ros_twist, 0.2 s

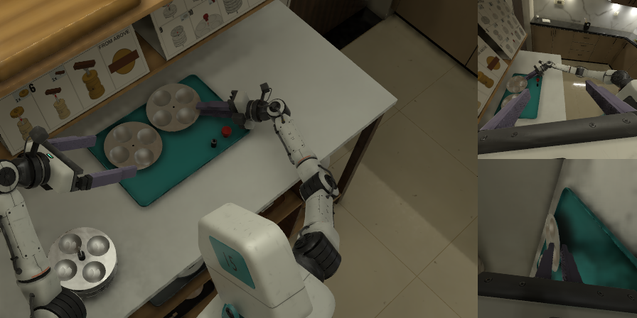R 646 -546 806, 85 34 -41, -38 -15 -91, 16. L 497 -48 1279, -20 -84 -50, -96 7 27, 128. Base. Camera -86 406 2466, 27 -45 -85, -77 -63 10

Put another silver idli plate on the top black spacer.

right_twist: {linear: {x: 0.009, y: 0.005, z: 0.049}, angular: {x: 0.05, y: -0.12, z: 0.00}}
right_gripper: {position: 0.016}
left_twist: {linear: {x: 0.000, y: 0.000, z: 0.000}, angular: {x: 0.00, y: 0.00, z: 0.00}}
left_gripper: {position: 0.128}
cmd_vel: {linear: {x: 0.000, y: 0.000}, angular: {z: 0.00}}
